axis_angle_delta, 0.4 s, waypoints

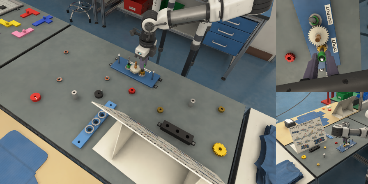R 561 15 82, 0 -1 -100, -100 0 0, 18. Base. Camera 1132 273 662, -56 -26 -79, -52 85 9

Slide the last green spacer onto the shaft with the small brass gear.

position: 0.0 -0.1 -1.2; rotation: 0.89 -0.46 -0.02 0.7; gripper: 0.0
base: 0.0 0.0 0.0
